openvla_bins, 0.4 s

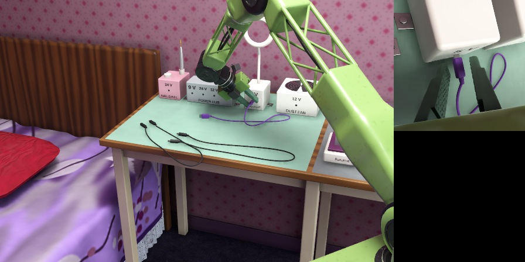R 210 -103 1795, 68 51 52, 73 -41 -55, 31. Camera 737, -3 -90 -44

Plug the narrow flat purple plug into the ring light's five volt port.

128 130 130 160 95 185 65
